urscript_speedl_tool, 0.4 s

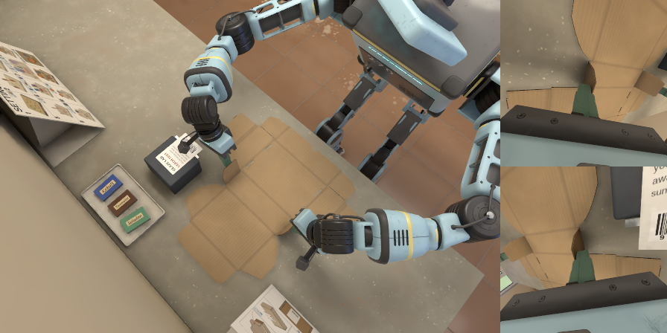R -55 979 426, 30 91 -29, -65 42 64, 0. L 136 979 233, -29 91 30, -65 -41 64, 0. Base. Camera 1039, 1 92 39, 100 -1 0

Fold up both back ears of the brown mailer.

speedl(in_tool([0.000, -0.086, 0.086, 0.03, -0.01, 0.00]), a=5) # right
rq_move(255) # right
speedl(in_tool([-0.001, 0.085, 0.088, -0.02, 0.01, 0.00]), a=5) # left
rq_move(255) # left
set_base([0.000, 0.000, 0.000])
